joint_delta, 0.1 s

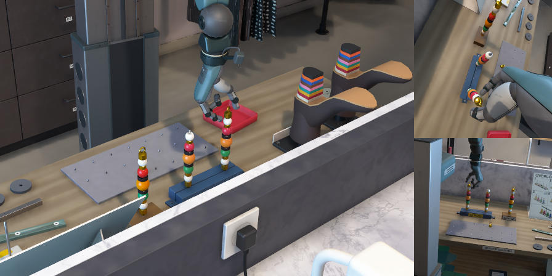R joints 6 67 80 34 99, 631 -28 199, 15 58 -80, -21 -77 -60, 20, tips 15 22 125, 15 71 125, 7 43 74. Torso joints 936. Base. Camera 1838 -828 1048, -72 44 -54, 50 86 4

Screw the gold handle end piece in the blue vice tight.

R505521448530225499t500500500i500500500m500500500 B500500500
